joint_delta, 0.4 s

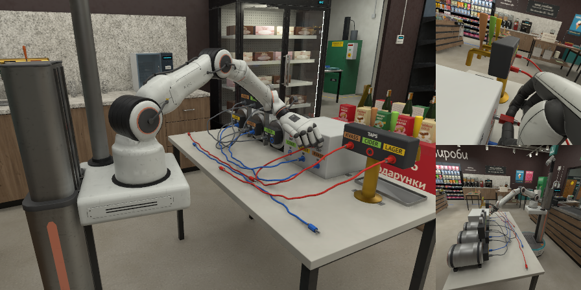R joints -31 62 59 149 -88 -6, 802 193 934, 43 -15 -89, 6 -98 20, 0, tips 25 51 152, 26 81 157, 9 64 89, -15 61 80, -31 59 72. Torso joints 591. Base. Camera 40 -839 1362, 28 91 -32, 95 -30 -1

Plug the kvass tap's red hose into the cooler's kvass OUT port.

R502516470505493489499t504525486i506472481m500500500r500500500l501500500 B500500500
